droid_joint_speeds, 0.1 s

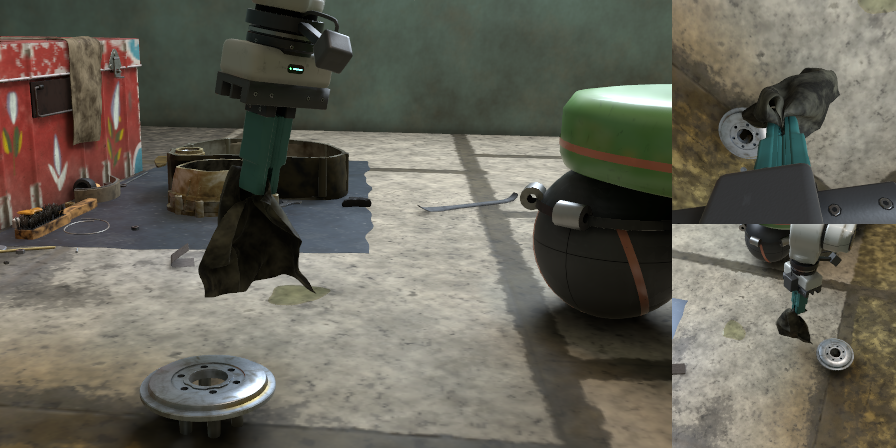R joints 40 -6 12 97 3 -81 34, 506 -327 184, 13 -12 -98, -99 -8 -12, 4. Torso joints 13. Camera 902 277 326, -61 -75 -25, -78 63 1

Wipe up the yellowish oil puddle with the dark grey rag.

[0.87, 0.03, -0.77, 0.00, -0.07, -0.02, -0.10, 0.99, -0.004]
